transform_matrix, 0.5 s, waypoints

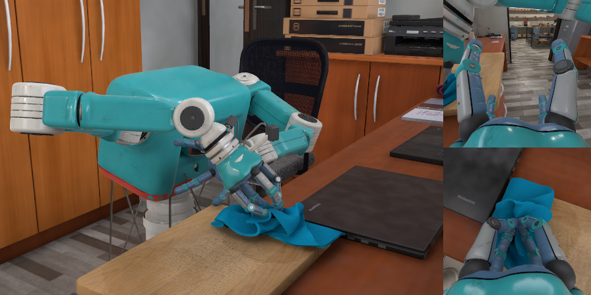R 570 -391 59, 63 25 -73, -22 -85 -48, 2, tips 0 -7 121, 7 0 121, 0 7 122, -8 0 121. L 375 -357 80, -10 -100 2, -71 8 70, 126, tips 0 73 123, 73 0 123, 0 -73 123, -73 0 123. Camera 952 -1126 399, -54 80 -27, 83 56 0
right matrix: 0.742 -0.223 0.632 0.570 -0.468 -0.847 0.251 -0.391 0.480 -0.482 -0.733 0.059; gripper: 0.002; thumb: 0.000 -0.007 0.121; index: 0.007 0.000 0.121; middle: 0.000 0.007 0.122; ring: -0.008 0.000 0.121
left matrix: 0.699 -0.708 -0.096 0.375 -0.052 0.083 -0.995 -0.357 0.713 0.701 0.021 0.080; gripper: 0.126; thumb: 0.000 0.073 0.123; index: 0.073 0.000 0.123; middle: 0.000 -0.073 0.123; ring: -0.073 0.000 0.123

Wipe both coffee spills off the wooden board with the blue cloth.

right matrix: 0.747 -0.226 0.626 0.560 -0.468 -0.847 0.253 -0.465 0.473 -0.482 -0.738 0.059; gripper: 0.000; thumb: 0.000 0.021 0.096; index: -0.031 0.000 0.080; middle: 0.000 -0.031 0.079; ring: 0.031 0.000 0.079
left matrix: 0.708 -0.700 -0.094 0.378 -0.056 0.077 -0.995 -0.358 0.704 0.710 0.015 0.076; middle: 0.000 -0.085 0.116
